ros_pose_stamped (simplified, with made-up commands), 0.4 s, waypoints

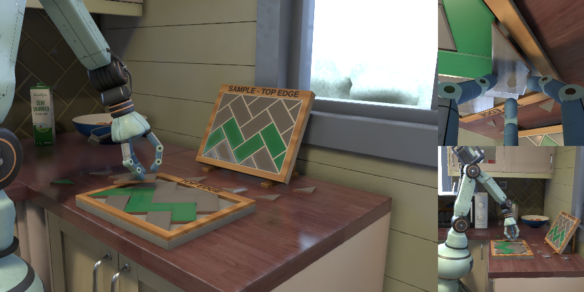R 349 16 66, 23 -24 -94, 90 42 11, 36, tips 0 -30 147, 23 18 146, -17 10 143. Base. Camera -263 -803 359, 71 66 -22, 68 -73 1
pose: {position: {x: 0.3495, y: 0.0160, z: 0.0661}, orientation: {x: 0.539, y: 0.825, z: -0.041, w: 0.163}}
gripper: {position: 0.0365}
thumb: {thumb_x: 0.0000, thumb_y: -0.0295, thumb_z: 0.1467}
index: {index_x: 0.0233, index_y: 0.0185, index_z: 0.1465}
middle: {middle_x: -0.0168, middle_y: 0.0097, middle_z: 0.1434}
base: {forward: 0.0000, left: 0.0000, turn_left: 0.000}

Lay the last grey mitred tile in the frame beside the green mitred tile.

pose: {position: {x: 0.3498, y: 0.0148, z: 0.0549}, orientation: {x: 0.542, y: 0.826, z: -0.042, w: 0.153}}
gripper: {position: 0.0219}
thumb: {thumb_x: 0.0000, thumb_y: -0.0227, thumb_z: 0.1439}
index: {index_x: 0.0162, index_y: 0.0097, index_z: 0.1437}
middle: {middle_x: -0.0174, middle_y: 0.0104, middle_z: 0.1426}
base: {forward: 0.0002, left: 0.0001, turn_left: 0.000}
